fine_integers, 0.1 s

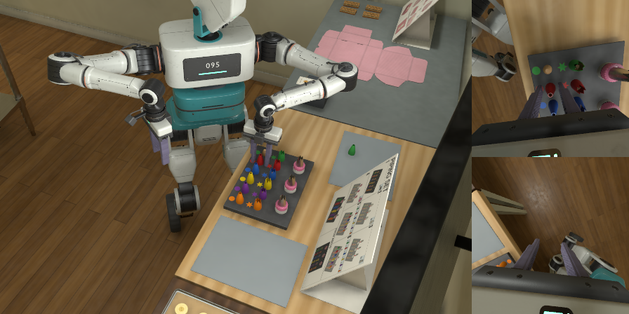R 381 -220 175, 0 0 -100, -94 -34 0, 57. L 344 138 34, 0 0 -100, 58 82 0, 42. Base. Camera 1446 -227 1223, -68 17 -71, 22 98 2
38114,-22023,17533,25642,-18080,-7,5720,34363,13845,3430,-9530,-29926,6,4169,0,0,0

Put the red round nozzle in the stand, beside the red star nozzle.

38122,-22050,17555,25643,-18080,-6,5720,34413,14254,6030,-9530,-29940,-7,4169,-17,1,-1
